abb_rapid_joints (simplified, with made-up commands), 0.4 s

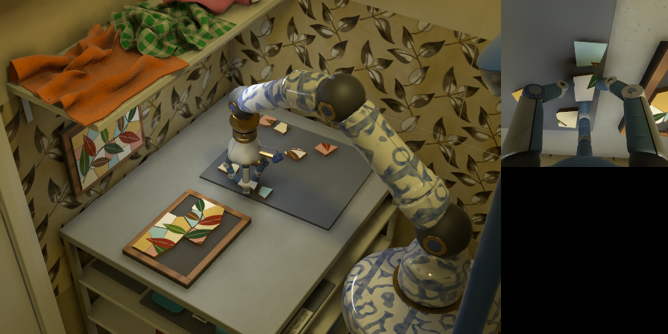R joints -3 42 -16 85 12 55 -80, 584 -75 23, 0 -1 -100, 43 90 -1, 35, tips 0 -25 146, 22 13 146, -22 12 146. Torso joints 440. Base. Camera -162 1028 1206, 42 -63 -65, -84 -55 -1
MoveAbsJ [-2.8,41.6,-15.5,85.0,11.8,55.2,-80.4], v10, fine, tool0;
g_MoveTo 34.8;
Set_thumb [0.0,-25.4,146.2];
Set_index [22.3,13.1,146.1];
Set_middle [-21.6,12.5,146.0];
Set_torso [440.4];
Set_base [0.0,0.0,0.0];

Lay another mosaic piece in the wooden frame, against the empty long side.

MoveAbsJ [-2.8,41.3,-15.6,84.9,11.6,55.7,-80.3], v10, fine, tool0;
g_MoveTo 19.8;
Set_thumb [0.0,-18.9,144.9];
Set_index [15.7,9.1,143.8];
Set_middle [-15.0,8.3,143.6];
Set_base [0.2,-0.1,0.0];
